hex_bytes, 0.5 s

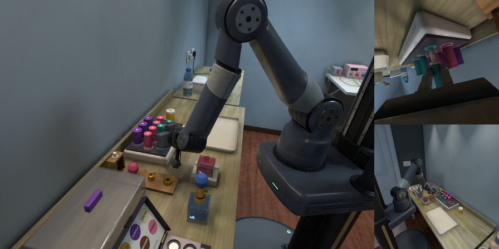R -78 438 712, -48 42 77, -85 -1 -52, 23. Base. Camera 1344, 2 48 88, 100 -4 0

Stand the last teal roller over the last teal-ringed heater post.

97B8018B38057FC7FBA6C800800800
